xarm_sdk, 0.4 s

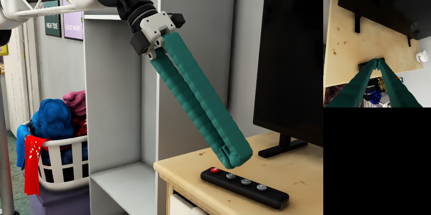R 1034 449 70, 59 27 -76, 80 -18 57, 0. Camera 1452 -12 318, -79 55 -26, 57 82 2
arm.set_servo_cartesian([1033.7, 449.0, 70.1, 143.3, -18.7, 91.1])
arm.set_gripper_position(0)

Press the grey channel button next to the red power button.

arm.set_servo_cartesian([1041.3, 450.8, 50.9, 142.8, -18.9, 91.2])
